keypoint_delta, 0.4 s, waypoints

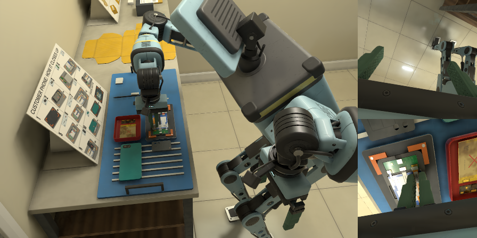R -126 798 844, 0 100 0, -100 0 -9, 7. L 185 596 374, 0 100 0, -27 0 96, 110. Base. Camera 1662, -3 68 74, 100 4 0

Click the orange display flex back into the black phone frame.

R500504500507500501495500500 L500500500 B500500500
